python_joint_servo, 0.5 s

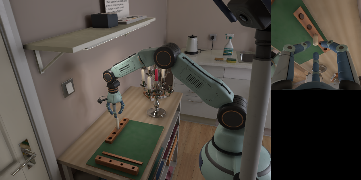R joints 5 43 72 1 61 60, 606 -55 140, -1 0 -100, 42 -91 0, 35, tips 0 -25 147, 22 13 146, -22 13 146. Torso joints 309. Base. Camera 82 816 775, 37 -82 -43, -92 -39 -4
arm.servo_j([0.090, 0.747, 1.254, 0.009, 1.057, 1.042])
arm.gripper.move(0.035)
arm.move_thumb(0.000, -0.025, 0.147)
arm.move_index(0.022, 0.013, 0.146)
arm.move_middle(-0.022, 0.013, 0.146)
torso.move(0.309)
base.move(0.000, 0.000, 0.000)

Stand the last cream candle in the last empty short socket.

arm.servo_j([0.093, 0.776, 1.278, 0.012, 1.002, 1.036])
arm.gripper.move(0.029)
arm.move_thumb(0.000, -0.024, 0.147)
arm.move_index(0.020, 0.012, 0.146)
arm.move_middle(-0.021, 0.012, 0.146)
